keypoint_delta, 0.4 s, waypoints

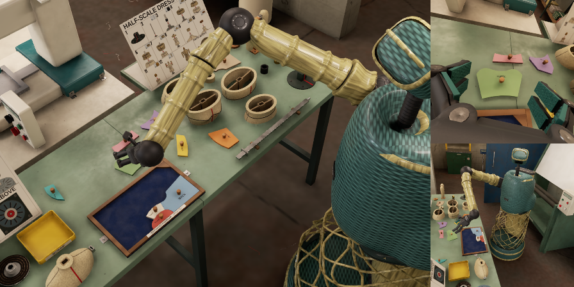R -316 1312 1097, -39 69 61, 84 -1 54, 112. Camera 2176, -2 76 65, 100 2 0

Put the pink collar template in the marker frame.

R421532605543509561580510468
